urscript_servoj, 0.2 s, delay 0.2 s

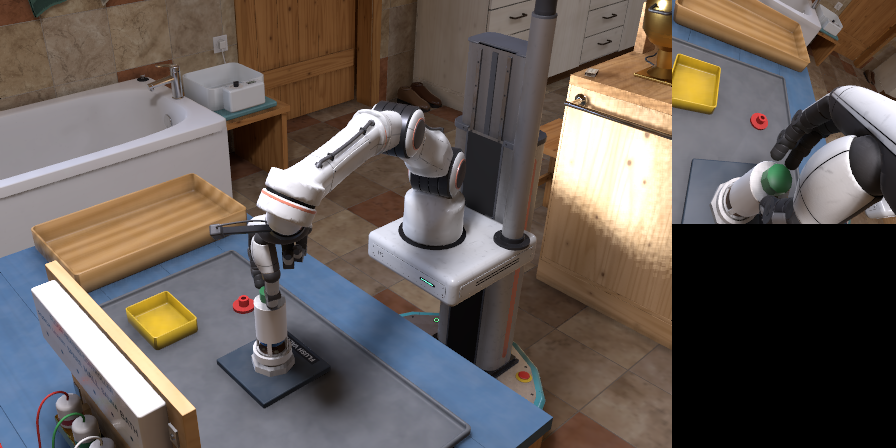R joints -23 47 42 -101 165 58, 662 145 196, 1 0 -100, -45 -89 0, 44, tips 21 34 177, 34 99 178, 9 99 178, -14 57 94, -31 56 84. Torso joints 373. Base. Camera 1261 1040 972, -56 -66 -51, -76 65 0
servoj([-0.4038, 0.8157, 0.7267, -1.7708, 2.8746, 1.0125])
rq_move(173)
set_thumb([0.021, 0.034, 0.177])
set_index([0.034, 0.099, 0.178])
set_middle([0.009, 0.099, 0.178])
set_ring([-0.014, 0.057, 0.094])
set_little([-0.031, 0.056, 0.084])
set_torso([0.373])
set_base([0.000, 0.000, 0.0000])

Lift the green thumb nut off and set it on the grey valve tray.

servoj([-0.4084, 0.8035, 0.7457, -1.7225, 2.8098, 1.0448])
rq_move(210)
set_thumb([0.021, 0.045, 0.177])
set_index([0.034, 0.088, 0.178])
set_middle([0.009, 0.087, 0.178])
set_ring([-0.014, 0.057, 0.093])
set_little([-0.030, 0.056, 0.084])
set_base([0.000, 0.000, -0.0003])
